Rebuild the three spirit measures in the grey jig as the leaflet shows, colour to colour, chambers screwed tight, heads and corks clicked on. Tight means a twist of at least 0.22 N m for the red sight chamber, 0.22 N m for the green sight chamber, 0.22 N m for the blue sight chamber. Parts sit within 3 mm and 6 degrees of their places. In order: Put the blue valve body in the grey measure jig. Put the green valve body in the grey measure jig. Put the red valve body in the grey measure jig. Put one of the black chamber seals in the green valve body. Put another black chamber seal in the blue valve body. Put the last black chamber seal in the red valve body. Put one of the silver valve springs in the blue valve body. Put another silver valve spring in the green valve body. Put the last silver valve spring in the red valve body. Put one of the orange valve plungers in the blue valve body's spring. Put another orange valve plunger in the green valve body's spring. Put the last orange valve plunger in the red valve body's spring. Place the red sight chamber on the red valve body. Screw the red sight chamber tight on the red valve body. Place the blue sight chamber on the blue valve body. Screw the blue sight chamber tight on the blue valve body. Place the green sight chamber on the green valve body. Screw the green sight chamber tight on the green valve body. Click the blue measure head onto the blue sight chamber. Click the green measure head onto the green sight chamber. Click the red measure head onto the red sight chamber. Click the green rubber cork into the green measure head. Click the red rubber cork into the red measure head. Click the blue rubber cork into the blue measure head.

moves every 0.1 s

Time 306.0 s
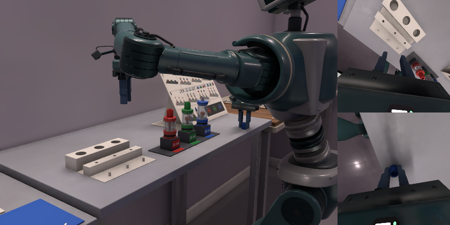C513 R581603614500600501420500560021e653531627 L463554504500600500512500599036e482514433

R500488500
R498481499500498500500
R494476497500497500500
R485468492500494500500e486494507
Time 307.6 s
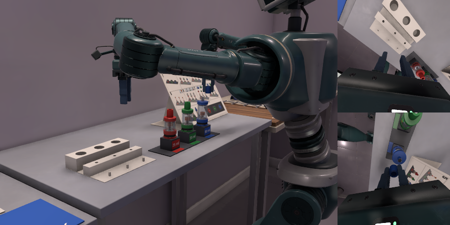C513 R536558590500600501401500513021e596519630 L463554504500600500512500599036e482514433

R485499493
R492502496
R497503499
hold
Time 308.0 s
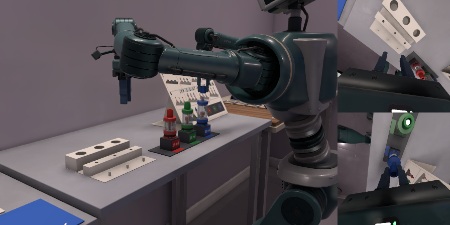C513 R531558588499600501401499512021e592519629 L463554504500600500512500599036e482514433

R500501500
hold
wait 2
R500501500
R500503500
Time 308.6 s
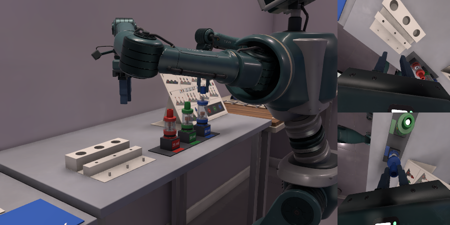C513 R531559588499600501401499512021e592519629 L463554504500600500512500599036e482514433

R500506500
R500506500
R500506500
R500506500
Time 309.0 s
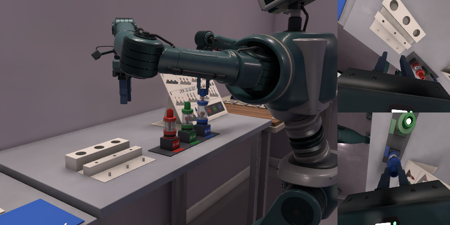C513 R531561588499600501401499512021e592520629 L463554504500600500512500599036e482514433

R500506500
R500506500
R500506500
R500506500
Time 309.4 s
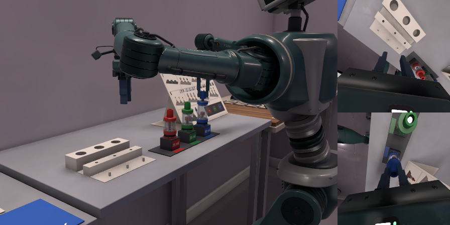C513 R531564588499600501401499512021e593522629 L463554504500600500512500599036e482514433

R500506500
R500506500
R500506500
R500506500
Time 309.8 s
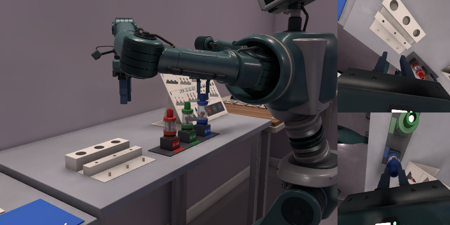C513 R531566588499600501401499512021e593523629 L463554504500600500512500599036e482514433

R500505500
R500504500
R500504500499500499500
hold
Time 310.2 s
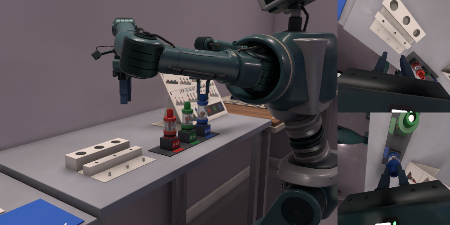C513 R531566588499600501401499512021e593523629 L463554504500600500512500599036e482514433

hold
R500502500500500500515
R500501500
R500499500
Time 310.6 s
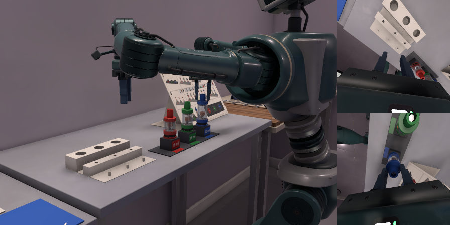C513 R531567588499600501401499512036e593523629 L463554504500600500512500599036e482514433

hold
hold
hold
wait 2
R500495500
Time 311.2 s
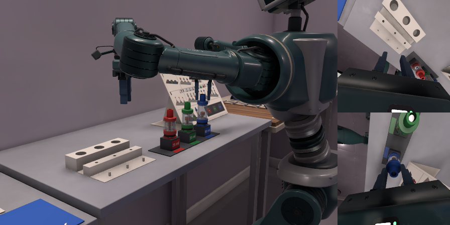C513 R531566588499600501401499512036e593523629 L463554504500600500512500599036e482514433

R500489500
R500482500
R502479502
R509477513
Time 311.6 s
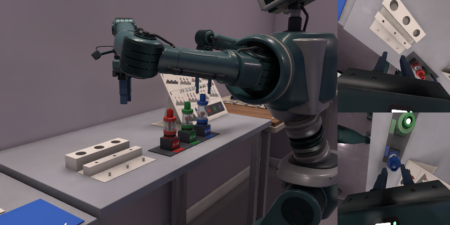C513 R532559589499600501401499512036e593520629 L463554504500600500512500599036e482514433

R518476527e528479507
R525480537e539481509
R527485540
R525491537
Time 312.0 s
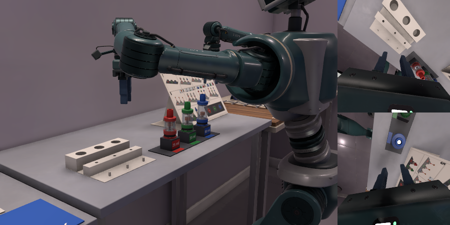C513 R542551604499600500401499512036e607514632 L463554504500600500512500599036e482514433

R521493532500500499500
R516495525
R512496519
R508498513
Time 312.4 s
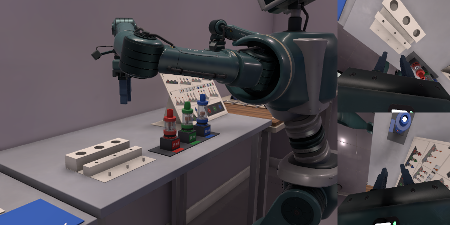C513 R549549613500600500401500512036e617515634 L463554504500600500512500599036e482514433

R505499507
hold
hold
hold
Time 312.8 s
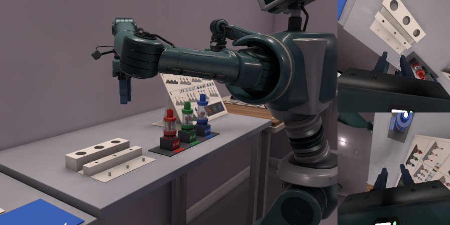C513 R549549614500600500401500512036e619516634 L463554504500600500512500599036e482514433

hold
hold
hold
hold
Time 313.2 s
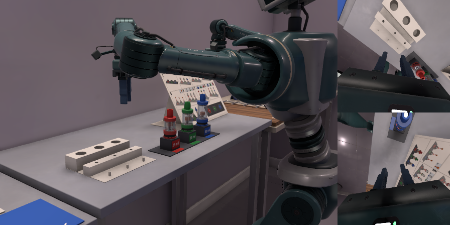C513 R549549614500600500401500512036e619515634 L463554504500600500512500599036e482514433

hold
hold
hold
hold
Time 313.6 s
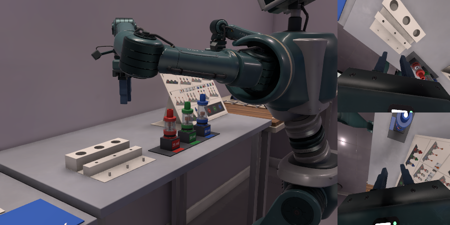C513 R549549614500600500401500512036e619515634 L463554504500600500512500599036e482514433

done
